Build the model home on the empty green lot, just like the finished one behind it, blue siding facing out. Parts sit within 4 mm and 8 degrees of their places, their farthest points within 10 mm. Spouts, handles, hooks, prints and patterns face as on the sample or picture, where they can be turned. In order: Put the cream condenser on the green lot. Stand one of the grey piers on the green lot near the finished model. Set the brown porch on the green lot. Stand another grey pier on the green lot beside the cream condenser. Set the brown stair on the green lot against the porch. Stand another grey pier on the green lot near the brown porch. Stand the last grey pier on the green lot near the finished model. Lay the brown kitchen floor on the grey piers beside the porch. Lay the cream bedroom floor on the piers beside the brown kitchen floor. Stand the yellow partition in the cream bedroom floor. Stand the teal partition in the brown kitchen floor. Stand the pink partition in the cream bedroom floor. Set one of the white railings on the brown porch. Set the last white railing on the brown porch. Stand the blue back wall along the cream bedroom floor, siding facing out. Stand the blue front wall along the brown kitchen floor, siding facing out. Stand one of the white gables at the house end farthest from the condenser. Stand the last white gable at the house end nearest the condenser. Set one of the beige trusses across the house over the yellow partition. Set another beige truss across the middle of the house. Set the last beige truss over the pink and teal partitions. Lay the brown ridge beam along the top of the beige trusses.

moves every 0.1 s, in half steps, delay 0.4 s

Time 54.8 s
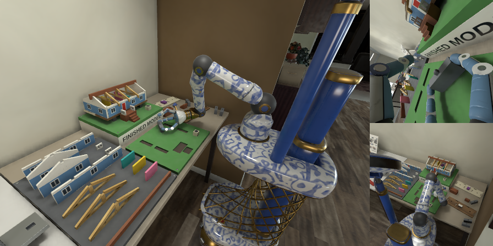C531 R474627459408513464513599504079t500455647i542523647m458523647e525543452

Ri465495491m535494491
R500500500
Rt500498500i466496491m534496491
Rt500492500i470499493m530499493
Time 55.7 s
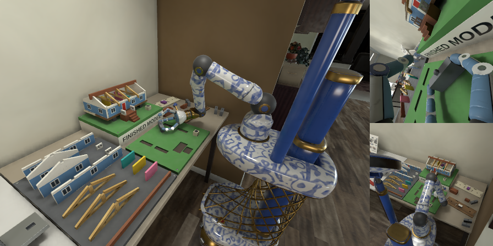C531 R475627459408513464513599504080t500452647i542523647m458523647e525543452

Ri485507498m514507498
Ri487507499m513508499
Ri489508499m511508499
Ri491508499m509509499
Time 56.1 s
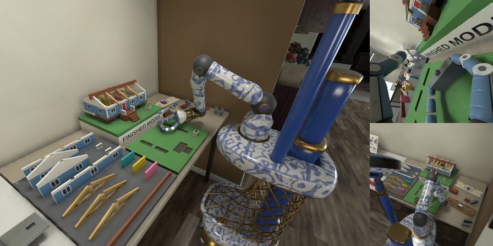C531 R475627459408513464513599504091t500440647i543526647m457525647e525543452

Ri493508499m508509499
Ri495508500m506510500
Ri496508500m504510500
Ri498509500m502510500
Ri499508499m501509499
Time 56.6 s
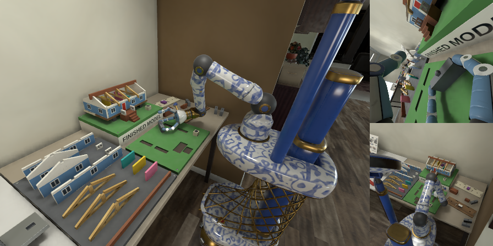C531 R475626459408513464512599504093t500439647i543528647m457527647e525543452

Ri500508499m501508499
Ri500507499m500506499
Ri501504499m498503499
Ri502502500m497501500
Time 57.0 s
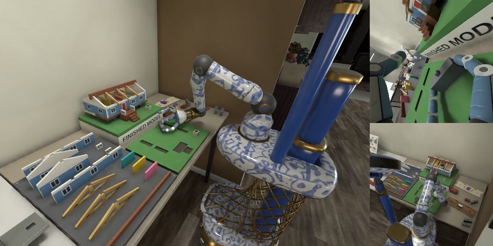C531 R475627459408513464513599504097t500439647i544532647m456533647e525543452

Ri503500500m497500500
Ri506495500m495494500
Ri505493500m495493500
Ri504493500m496493500
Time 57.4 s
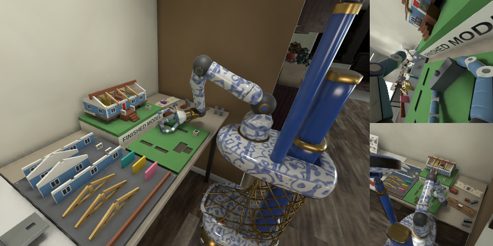C531 R475627459408514464513599504104t500440647i545538646m454539646e525543452

Ri502496500
Rm499498500
hold
hold
R504492501
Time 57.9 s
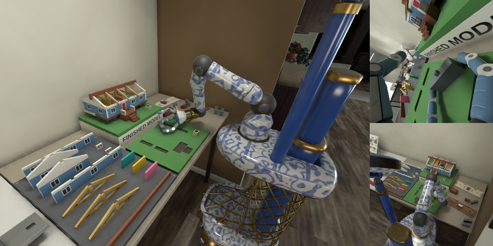C531 R475627459408514464513599504105t500440647i551532646m449532646e525543452

R508482502
R511472505
R513466506
R515464506
R515462504e515472492
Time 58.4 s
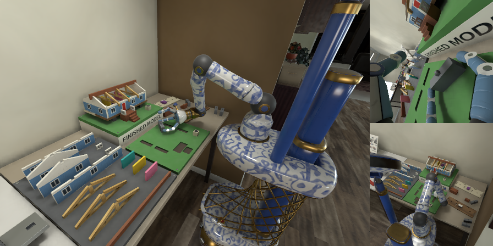C531 R475626459408514464513599504105t500440647i552530646m448530646e526543452

R511472505
hold
hold
R500500500
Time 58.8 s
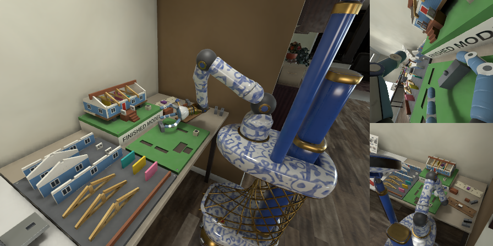C531 R478619461408514464513599504105t500440647i552530646m448530646e529537452

Rt500501500i499499500m501499500
R498496499503500488500t500507500i494496500m506496500
R496494499510500472500t500512500i489494500m511494500
R497494497516500457500i489494500m511494500
R497496497521500448500t500507500i489494500m511494500
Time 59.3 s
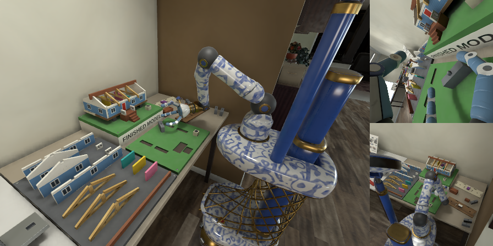C531 R479617461408514464513599504105t500440647i552530646m448530646e530534451

R494498498522500442500t500504500i490494500m510494500
R492498498523500440500t500504500i491495500m509495500
R492500498525500440500t500509500i496498500m504497500e539462432
R490502497525500438500t500501500m501499500e520482433
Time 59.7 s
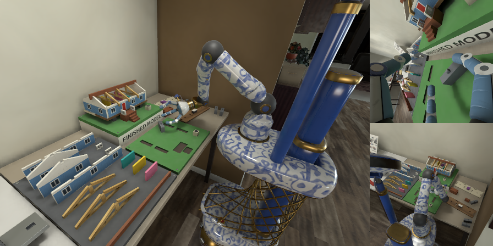C531 R479616461412532465530595510084t500450647i543525646m457525646e535525444

R488504497525500438500t500505499i494496499m506496499e499504435
R486504498525500440500t500504500i498499500m502499500e477528432
R488508499524500442500t500504499i497498499m503499499e457550428
R490510497524500444500t500501500i501501500m499501500
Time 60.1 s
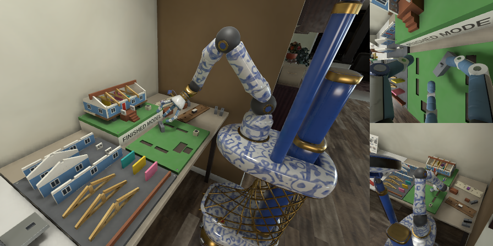C531 R478618460434570472566571524065t500456647i533519647m467519647e545513430

R493512496522502450500t500502500
R495516496517502461500
R497512497509500475500
Rt500501500
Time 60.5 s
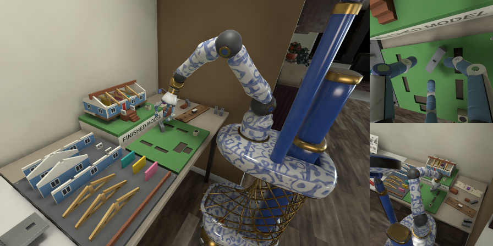C531 R477619460470595487588533534057t500461647i530518646m469517646e541517416

hold
hold
R499514498t500501500
R497528495t500505500i497498500m503498500
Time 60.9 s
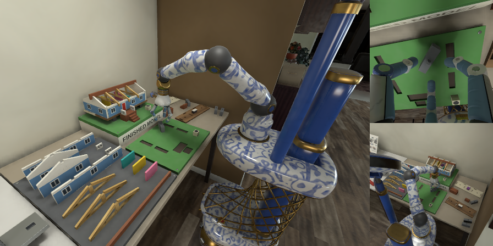C531 R476622460498600499593502535057t500463647i531518646m469518646e533529409

R497538497
R498538499t500505500m503498500
R500534500t500503500i497498500m503498500
R502524501
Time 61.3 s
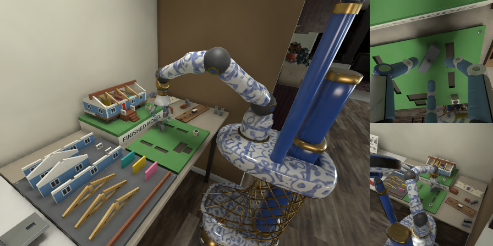C531 R476623459499600499593501536057t500463647i531518646m469518646e532530409

R502514501t500506498i492495498m508496498
R500504500t500501500i501500500m499500500
Rt500504499i496498499m504498499
Rt500497501i502501501m498501501
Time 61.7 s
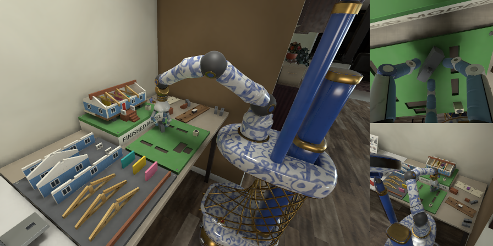C531 R476631459499600499593501536048t500469646i528516646m472516646e530534409

Rt500501501i500500501m500500501
Rt500506501i496498501m504498501
Rt500511501i491495501m509495501
Rt500511500i490494500m510494500
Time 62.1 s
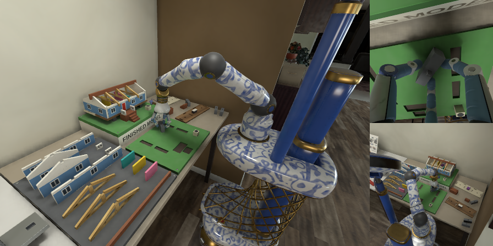C531 R476633459499600499593501536040t500472646i524514646m476514646e529534409

Rt500501499i498498499m502499499
Rt500509495i490494494m510494494
Rt500517490i480488487m520488487
Rt500523487i475485483m525485483
Rt500522488i479485486m522485486
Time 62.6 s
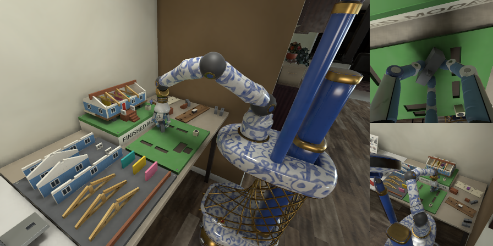C531 R476633459499600499593501536030t500478648i520512648m480512648e529534409

Rt500523488i481484487m518484488
Ri486483490m514483490
Rt500522489m512482490
Ri483485487m517485487
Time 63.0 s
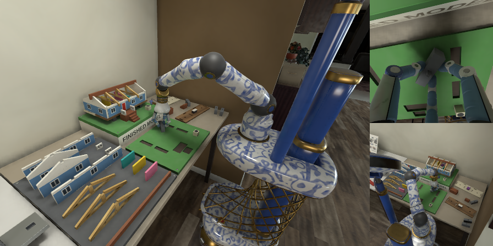C531 R476633459499600499593501536022t500480646i515512644m486511644e529534409

R502496501
R506482508500490500500
R512468516498474499500
R520468526498456501500
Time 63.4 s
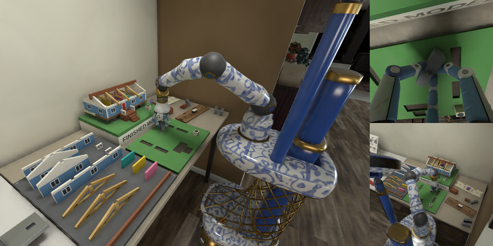C531 R476633459499600499593501536019t500480646i511511643m489511643e529534409

R526478534497442503500
R530492541495434505500e512474541
R531506539495436503500
R525522532497450503500
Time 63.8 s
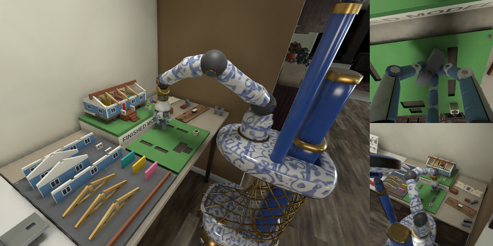C531 R477629461499600498590501544017t500480646i509512642m491512642e530531411

R518530524499464504500
R511520513499480502500
hold
hold
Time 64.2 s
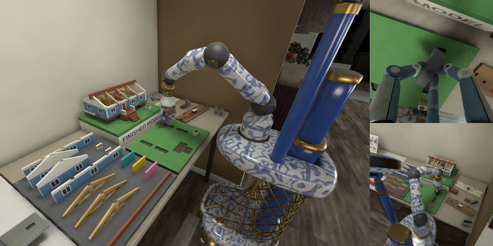C531 R483627468498600495563505578017t500480646i509512642m491512642e533526419

R500500500
hold
R500504500498500499500
R498506499496500501500
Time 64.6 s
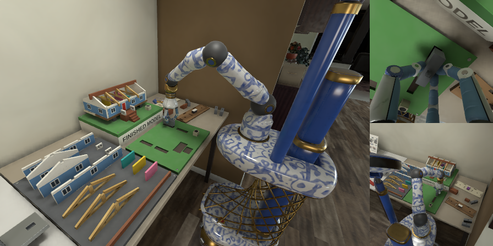C531 R485631472497600494548507588017t500480646i509512642m491512642e532526423

R498508499
R500510500
R500510500
R500510500
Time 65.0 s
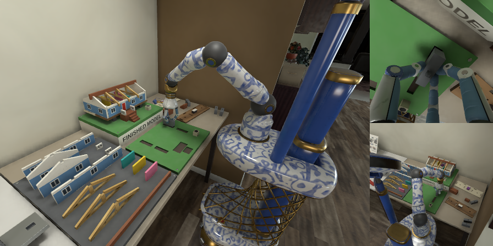C531 R485632471497600493548508587017t500480646i509512642m491512642e532526424

R500512500
R500516500
R500518500
R500520500i486485490m513485490
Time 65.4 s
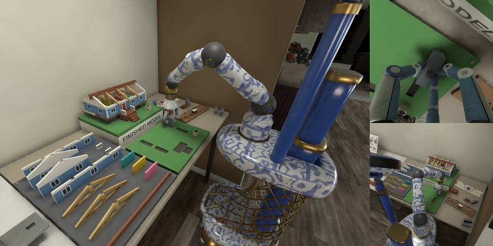C531 R485634471497600492548509587017t500480646i509512642m491512642e531527425

R500520500
R500520500
hold
hold
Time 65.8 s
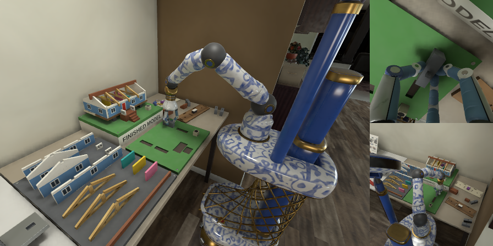C531 R485635471496600492548509587016t500480646i508512641m492512642e531528425

hold
hold
R500520500
R500522500
R500524500
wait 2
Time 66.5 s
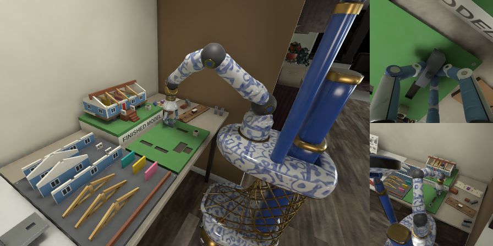C531 R485636471496600492548509587016t500480645i507512641m492512641e531528425

hold
hold
R500522500
R500524500
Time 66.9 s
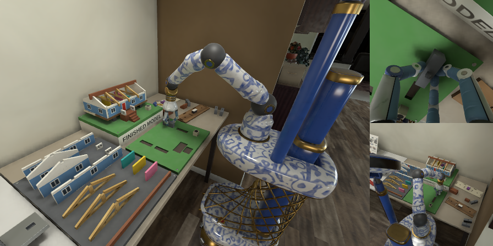C531 R485636471496600492548509587016t500480645i507512641m493512641e531528426

R500526500
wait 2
R500514500t500518491i490488492m510487492
R500504500t500501498i505496500m495496500
R502502501t500479502i526508505m474508505
Rt500472502i535514505m465514505
Rt500470501i537517504m464517504
Rt500485500i520509501m481509501
R500498500i508503500m493502500
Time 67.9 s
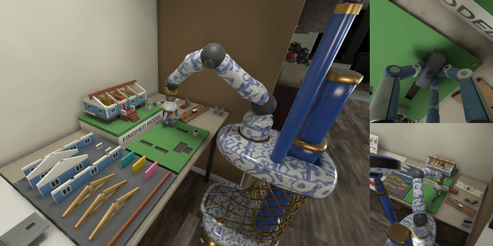C531 R485636471496600492548509587016t500480645i507512641m492512642e531528425

R500492500i501499500
R501464502500498500500t500501500
R507438512500492500500i499499500
R524440540501468502500
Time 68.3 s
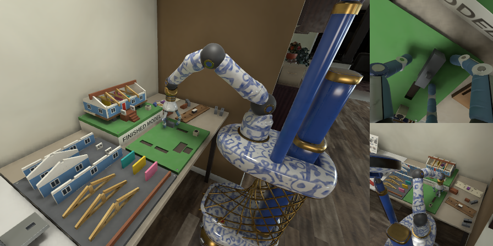C531 R485636471497600492548509587085t500449647i543526647m457526647e531528425

R542458567501444502500e521474545
R541476584501432504500e513486558
R531486585501430504500
R512492586501430504500
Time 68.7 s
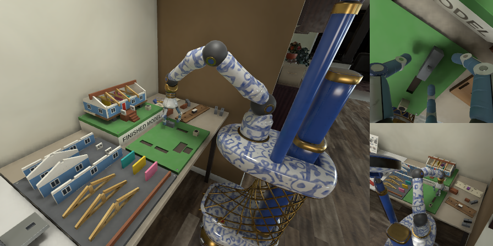C531 R486629472497600492546509588086t500449647i544525647m456525647e533525425

R495496586503428505500
R477502583505428505500
R462506577505430505500
R448510569505432505500
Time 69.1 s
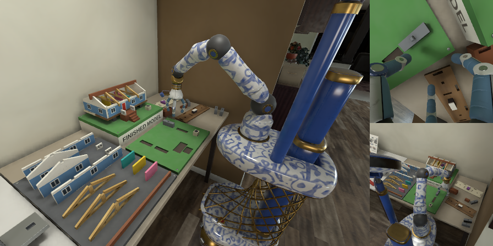C531 R493623488497600491502509600085t500450647i544525647m456525647e537521436

R440516560505436505500
R442522546505448504500
R449526534505466504500
R471518517503484503500
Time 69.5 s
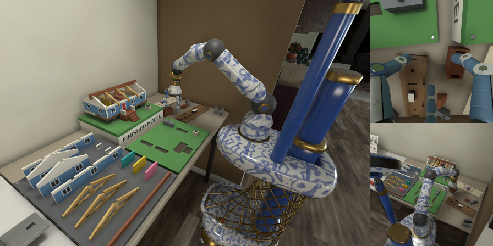C531 R489623506498600492451505587085t500450647i544525647m456525647e535527451

hold
R498500499
hold
hold
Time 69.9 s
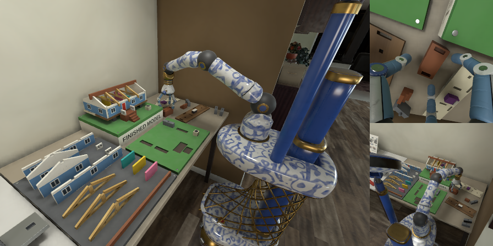C531 R478627517498600494422502563085t500450647i544525647m456525647e531540462

R500516500t500503500i498499500m502499500
R498534499499500502500t500505500i496498500m504498500
R498540499i496498500m504498500
R500532500i496498500m504498500
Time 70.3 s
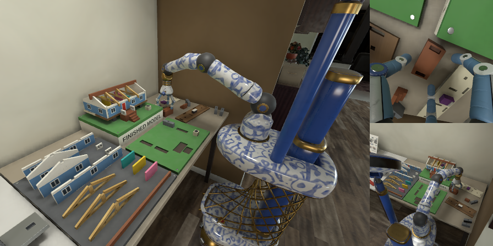C531 R476628517497600495421501561085t500450647i544525647m456525647e530542463

R502518501t500510499i487493498m512493498
Rt500503500i497498500m503498500
R500500500t500499500i502501500m499501500
hold
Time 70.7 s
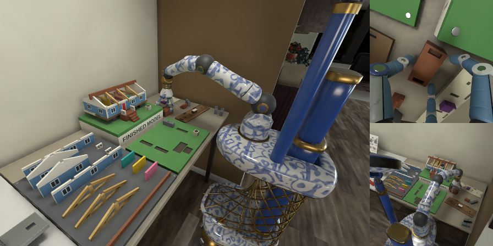C531 R476634517497600495421501561077t500454647i541523647m459523647e530544464

hold
Rt500503500i497498500m503498500
Rt500509500i491495500m508495500
Rt500512500i490494500m510494500
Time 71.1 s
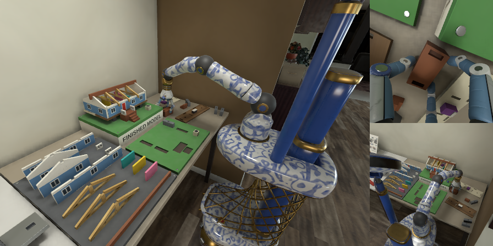C531 R476636517496600495421500561069t500457647i537521646m463521647e529545464

Rt500502500i498499500m502499500
Rt500504499i495497499m506496499
Rt500507498i491494497m509494497
Rt500508498
Rt500510498i491494498m509494498
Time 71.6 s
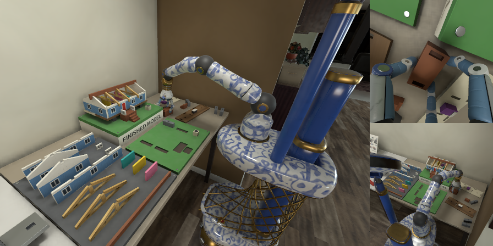C531 R476636517496600495421500561059t500463647i532519647m467519647e529545464

Rm508494498
hold
Ri493494498
R500496500
R500474500e500492492
R500448500
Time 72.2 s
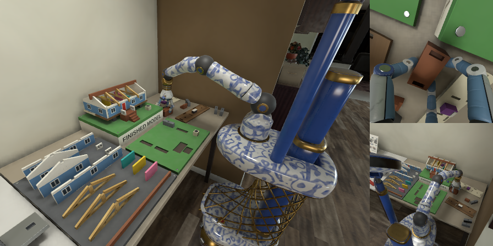C531 R476636517496600495421500561055t500464647i530518646m470518646e529545464

R500422500i493493498m508492498
R501408496
R506408479
R512420458500498500500
R519450429500496500500
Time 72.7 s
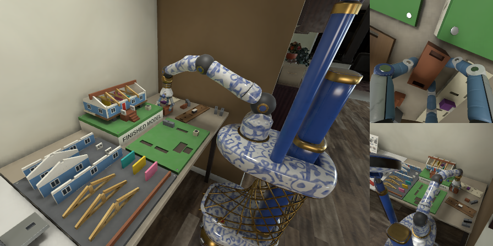C531 R476631517496600495421500561055t500464647i530518646m470518646e530543463

R525480407501494498500
R529498394499494498500
R529504394498494499500e528448429
R528510396498496499500
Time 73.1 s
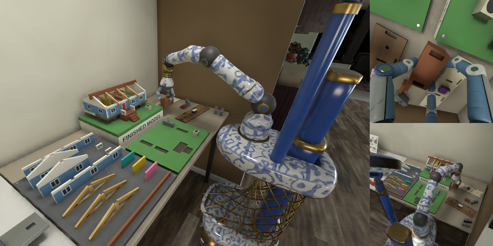C531 R477612513496600495421500561055t500463647i530518646m470518647e534532458

R527514395499496498500i494493498m507492497
R528516396499496498500
R528516396498496499500
R528518396498494499500
